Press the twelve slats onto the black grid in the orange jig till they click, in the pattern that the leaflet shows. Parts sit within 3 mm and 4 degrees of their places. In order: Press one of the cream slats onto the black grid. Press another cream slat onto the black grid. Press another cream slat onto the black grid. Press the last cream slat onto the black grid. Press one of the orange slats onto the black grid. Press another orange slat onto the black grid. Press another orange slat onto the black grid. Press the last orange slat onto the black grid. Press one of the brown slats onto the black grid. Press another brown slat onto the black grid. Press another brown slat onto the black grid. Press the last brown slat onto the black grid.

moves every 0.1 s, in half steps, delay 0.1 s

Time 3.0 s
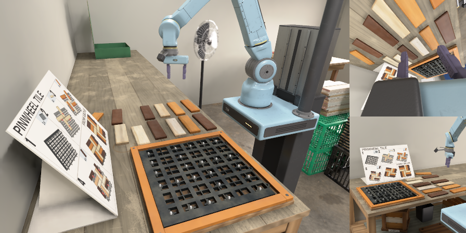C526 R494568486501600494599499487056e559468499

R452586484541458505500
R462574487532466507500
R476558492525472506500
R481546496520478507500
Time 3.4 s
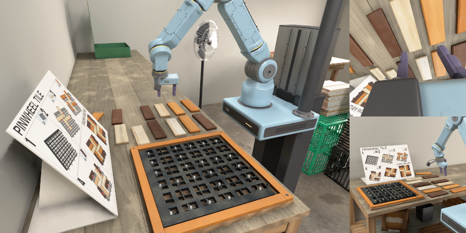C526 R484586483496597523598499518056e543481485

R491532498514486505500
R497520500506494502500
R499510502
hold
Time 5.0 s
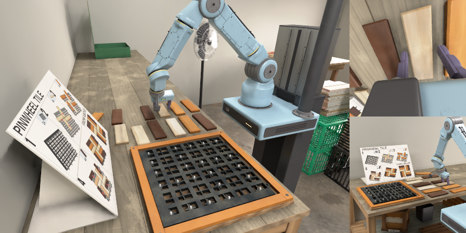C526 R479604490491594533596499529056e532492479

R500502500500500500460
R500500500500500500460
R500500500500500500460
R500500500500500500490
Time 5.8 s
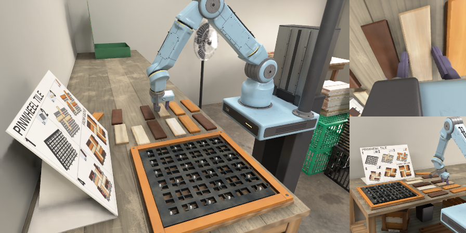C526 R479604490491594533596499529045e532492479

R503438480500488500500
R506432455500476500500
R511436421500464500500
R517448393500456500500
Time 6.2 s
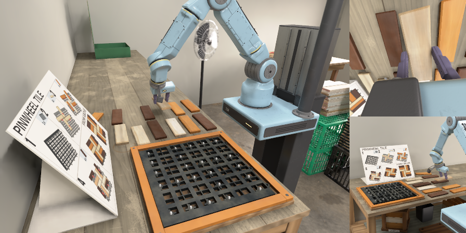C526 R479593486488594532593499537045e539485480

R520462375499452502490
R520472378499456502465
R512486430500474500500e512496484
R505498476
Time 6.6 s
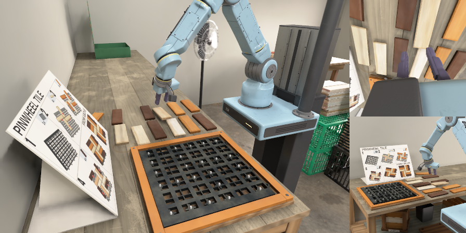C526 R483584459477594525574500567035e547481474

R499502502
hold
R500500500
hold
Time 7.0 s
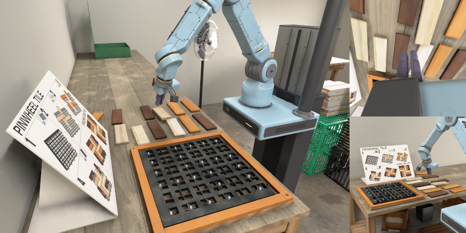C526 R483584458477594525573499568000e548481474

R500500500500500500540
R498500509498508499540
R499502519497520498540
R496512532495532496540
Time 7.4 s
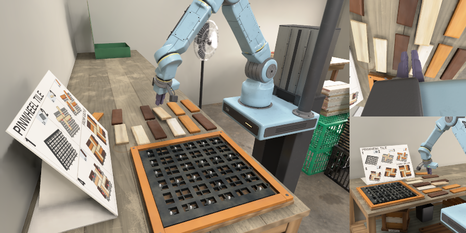C526 R483584459479594526576499565014e547481474

R495522541494538495535
R495526541492536497500
R496526532494528498500
R499522519497518498500
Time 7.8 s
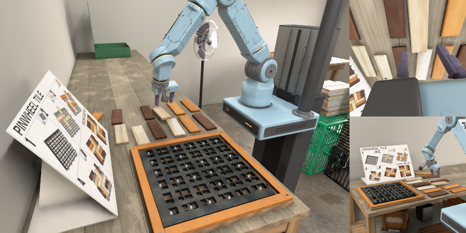C526 R483588466487596525589500546056e543483476

R499516512498512499500
hold
hold
R500502500
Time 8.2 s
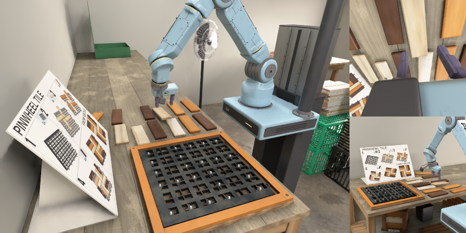C526 R482591469490596525593500537056e541484477

hold
hold
R497506508
R491514518
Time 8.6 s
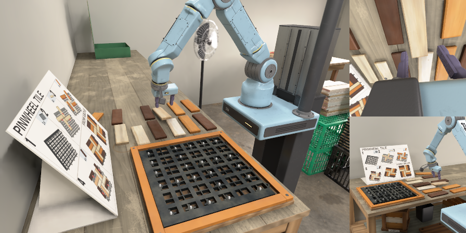C526 R482591469490596525593500537056e541484477

R488528523
R489536522498500499500
R493538517
R497534510
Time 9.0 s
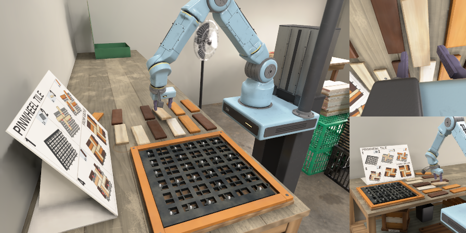C526 R480598474491597524593499537056e537487478

R500526503
R502522504
R502514504
R500508503500500500460
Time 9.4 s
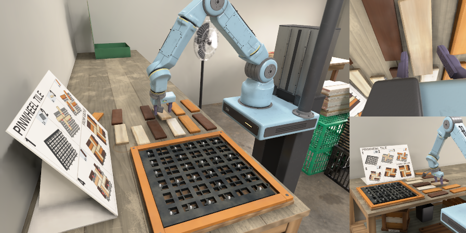C526 R480603475491597524593499537056e534491477

R500502500500500500460
R500500500500500500460
R500500500500500500460
R500500500500500500490
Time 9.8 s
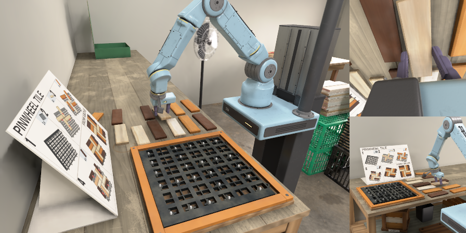C526 R480604475491597524593500537046e534491477

R500500500500500500490
R500496500500500500490
R500480500
R501460498500498500500
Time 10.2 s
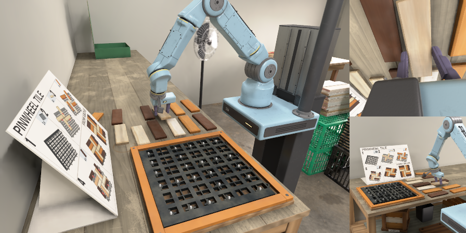C526 R480603475491597524593499537045e534491477

R504442481502488501500
R508434459503478500500
R516438425502464501500e538470493
R520448398502454501500e536478482
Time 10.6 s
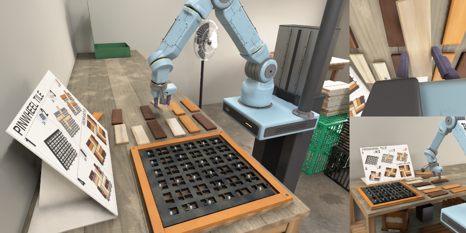C526 R482591469488596524588499548045e540485478

R523462381503450502500e532490467
R527474373503450502500
R528482371500452503500
R528486374500452503500
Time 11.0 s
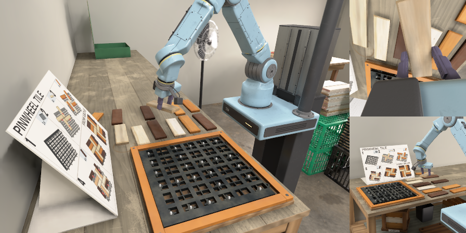C526 R486583443478596520564499577045e547482471

R529492373500452503500
R532498369500452503500
R531502371499450502500
R531504374499450502500
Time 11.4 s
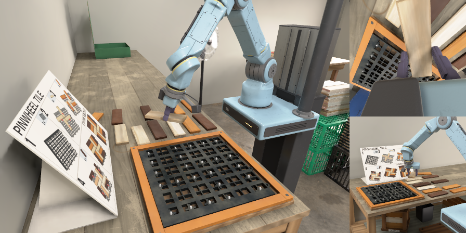C526 R493582415471595511533499594045e550485461

R531508374499450504500e497536453
R534514373499450504500
R530518388498454503500
R526520407498458503500
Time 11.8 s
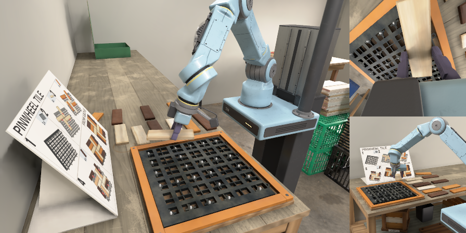C526 R499584388467595500496499600045e550493450

R519522430498464503500
R515524449499470502500
R509520472500482500500
R505516486500490500500
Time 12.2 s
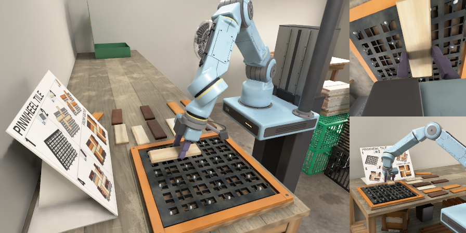C526 R503589374467594491471500596045e549500443

R502510497
hold
hold
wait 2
R491504496
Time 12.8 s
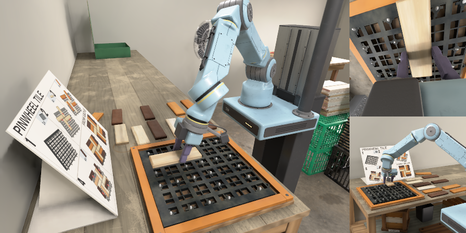C526 R503590373468594490469500595045e549502442

R483508490
R480516490
R486522492502500501500
R491522496
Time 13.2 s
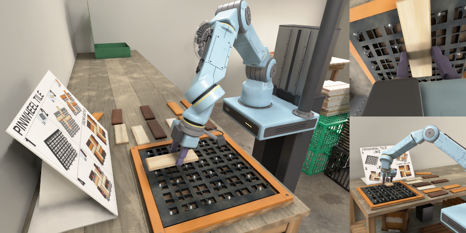C526 R501592372468594490469499595045e547505441

R495520496
R498518499
R500518500
R500522500
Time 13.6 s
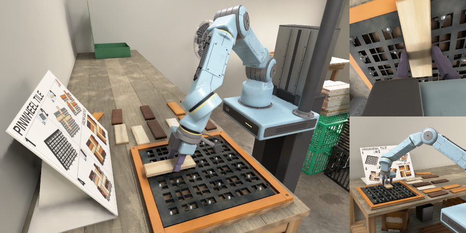C526 R499596371467594491469499595045e546508439

R500524500
R500530500
R500536500500500497500
R500538500
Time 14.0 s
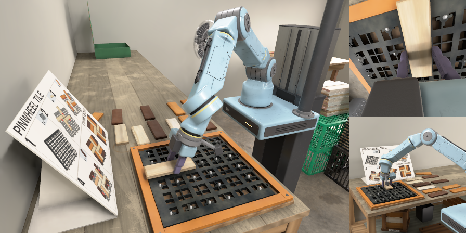C526 R499598371466593491469498595045e547509438

hold
hold
hold
R499532502
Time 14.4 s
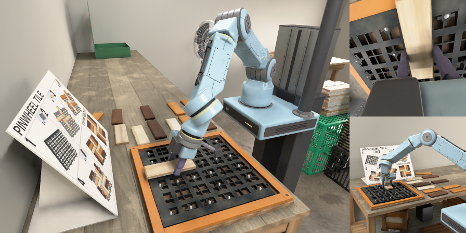C526 R499599371466593491469498595045e547510437

R499536502
hold
R499536502
hold
hold
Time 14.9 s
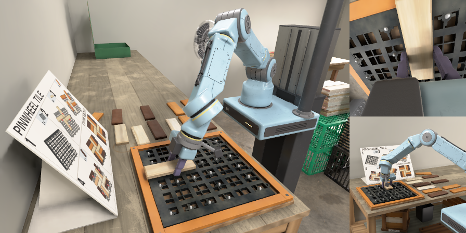C526 R499600371465593491469498595046e547510437

R499536502
R499540502
R499540502
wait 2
R499518502
R500498500
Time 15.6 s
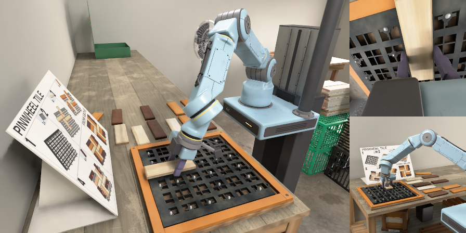C526 R499600371465593491469498595045e547510437

R500492500
R500494500500500497510
R500498500500500500507
hold
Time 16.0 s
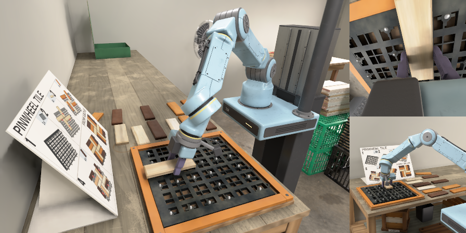C526 R499599371468594491469499595045e546510438

hold
hold
hold
R500498500
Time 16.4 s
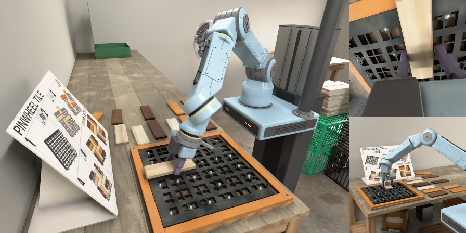C526 R499599371467594490469499595052e546510438

R500486500
R500474500
R495480506
R489492512498500499474
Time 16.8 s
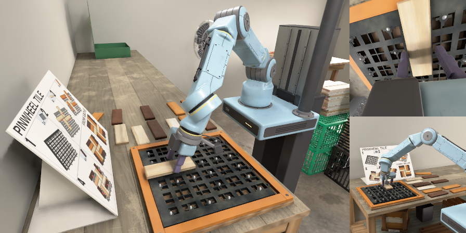C526 R499597371467594491469499595052e547508439

R487504510
R492508507
R499516502
R500522500
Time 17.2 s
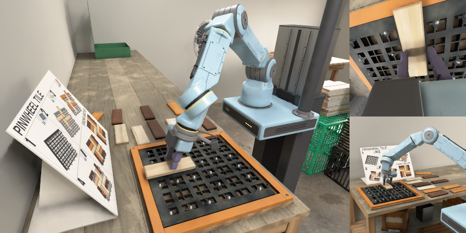C526 R497596373468594490469500595032e545507441

R500530500
R500536500501500498497e489520494
R500536500e488520496
hold
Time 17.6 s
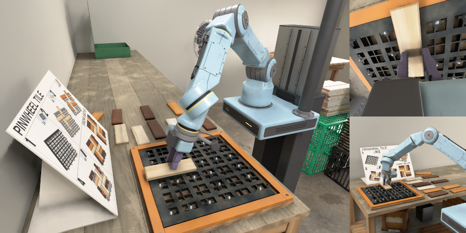C526 R497596373467594489469500595028e545508440

R500536500501500498508
hold
R500536500501500496500
hold
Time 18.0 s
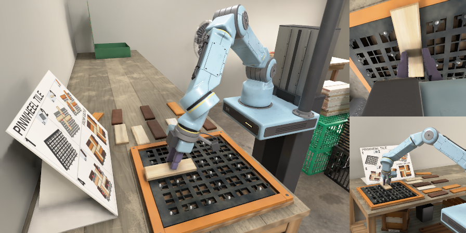C526 R497596373466593490469498595028e545508440

hold
R500520500498500499500
R500508500500500500500
R500504503
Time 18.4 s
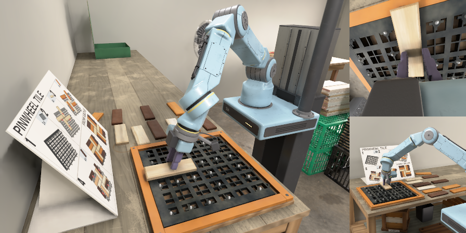C526 R497596373466594490469499595028e545508440

R502504504500498500500
R505504506500498500490
R504504508
R502504507500498500500
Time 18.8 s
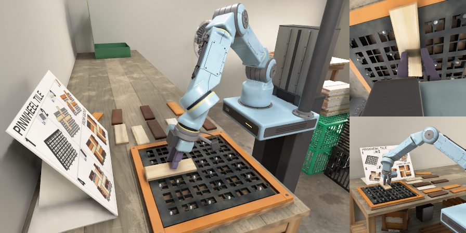C526 R498596374466594490468498595025e546507441

R502504504500498500506
R502506504
hold
R500500500500500500500
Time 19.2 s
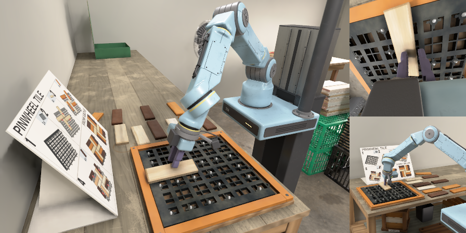C526 R498596375466593489467499594025e546505442

hold
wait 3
R500494500502500501530
R500488497504500501500
R506492485512502504500
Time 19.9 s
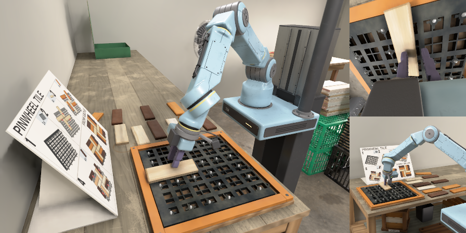C526 R498596375466593490467498594029e546505442

R513502470520504507500
R517512463521502508500
R514516471518502506500
R506520485510502503500
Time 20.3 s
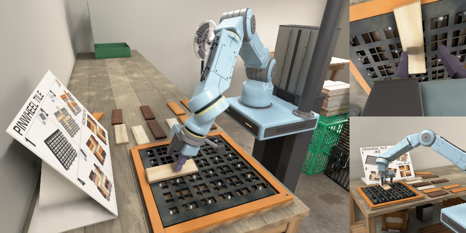C526 R500595369462592501469486594056e551511434

R498522496
R495514504
hold
hold
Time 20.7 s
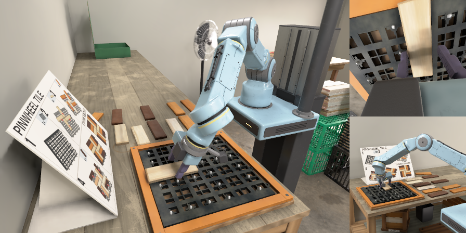C526 R500599368461592506470481593056e552516430

hold
R500500500500500500460
R500500500500500500460
R500500500500500500460
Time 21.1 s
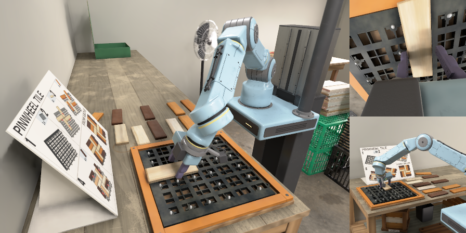C526 R501599368461592506470481593053e552516430

R500502500500500500490
R500502500500500500490
R500502500500500500490
R500490500
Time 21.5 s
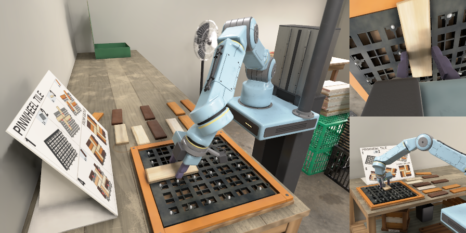C526 R501599368461592506470481593045e552516430

R500470500
R501460506494500498500
R505470514485500494500
R506484519479500492500
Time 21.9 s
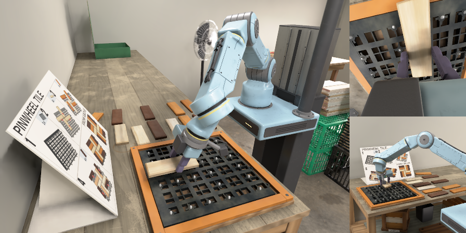C526 R501593368462592503470485594045e552512432

R507492518480500490500
R506498512486500492500
R502502507491500496500
R502502504
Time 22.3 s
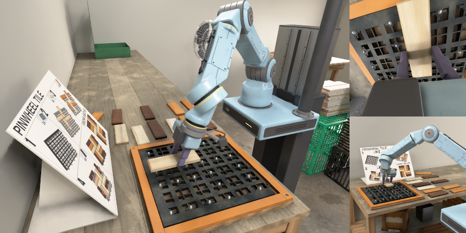C526 R502592371467594492469498595045e549505440

hold
hold
hold
R494506498
R488514496502500501500
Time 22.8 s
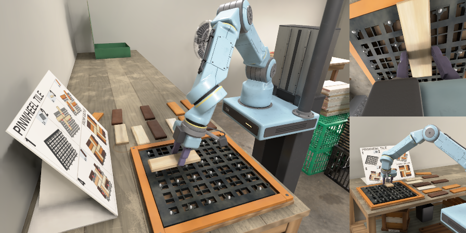C526 R502592372468594490469500595045e549504441

R490518497
R494516498500500503500
R498516499
R500520500
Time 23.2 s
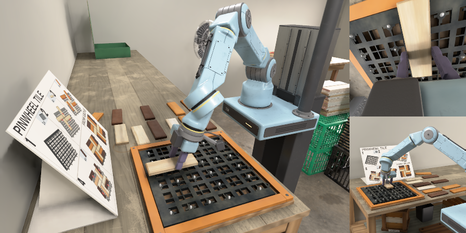C526 R500595371467594490469499595045e548506439

R502522501
R500522500
R500522500
R500528500
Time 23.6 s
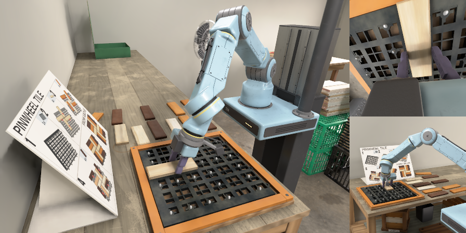C526 R500599371466594491469498595045e548508438

R500528500
hold
hold
R500514500
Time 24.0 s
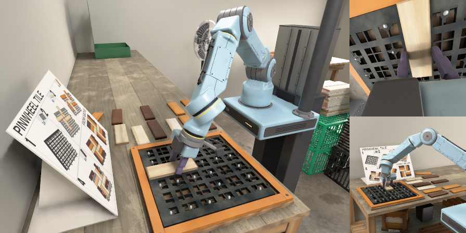C526 R500599371465593491469497595045e548508437

R500504500499500494511
R500502500
hold
R498502499498500499500
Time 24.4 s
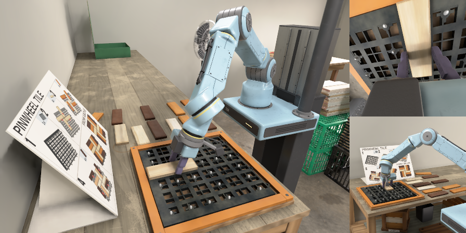C526 R500599372466594491469498595045e548508438

hold
hold
R500496500
R502478497
